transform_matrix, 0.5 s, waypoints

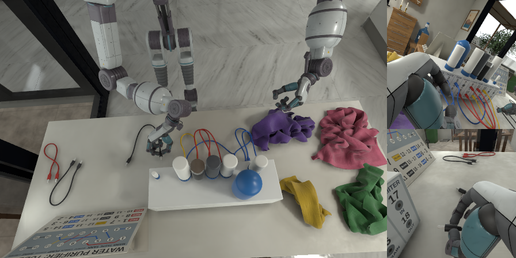R 626 -54 35, 57 1 -82, 1 -100 0, 0, tips 23 48 133, 29 75 135, 9 56 79. L 476 479 189, 8 -90 -43, -98 -1 -18, 11, tips 24 -36 133, 26 -81 135, 9 -55 93. Base. Camera 952 131 970, -43 -2 -90, 6 100 -5
right matrix: 0.824 0.010 0.567 0.626 0.005 -1.000 0.010 -0.054 0.567 -0.005 -0.824 0.035; gripper: 0.000; thumb: 0.023 0.048 0.133; index: 0.029 0.075 0.135; middle: 0.009 0.056 0.079
left matrix: -0.162 -0.983 0.084 0.476 -0.434 -0.005 -0.901 0.479 0.886 -0.182 -0.426 0.189; gripper: 0.011; thumb: 0.024 -0.036 0.133; index: 0.026 -0.081 0.135; middle: 0.009 -0.055 0.093
base: 0.000 0.000 0.000

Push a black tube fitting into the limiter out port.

right matrix: 0.820 0.003 0.572 0.647 0.001 -1.000 0.003 -0.050 0.572 -0.002 -0.820 0.031; thumb: 0.024 0.065 0.124; index: 0.030 0.057 0.125
left matrix: -0.161 -0.983 0.083 0.476 -0.434 -0.005 -0.901 0.479 0.886 -0.182 -0.426 0.189; index: 0.026 -0.080 0.135
